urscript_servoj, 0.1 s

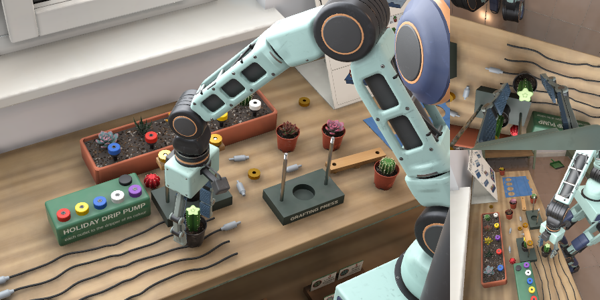R joints -26 34 12 108 -10 40 16, 416 275 58, 0 0 -100, -47 88 0, 76. Torso joints 291. Base. Camera -477 704 1183, 64 -36 -68, -47 -88 2
servoj([-0.4513, 0.5892, 0.2082, 1.8771, -0.1791, 0.6923, 0.2749])
rq_move(115)
set_torso([0.291])
set_base([0.000, 0.000, 0.0000])

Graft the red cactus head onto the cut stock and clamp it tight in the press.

servoj([-0.4551, 0.6015, 0.2037, 1.8820, -0.1838, 0.6715, 0.2799])
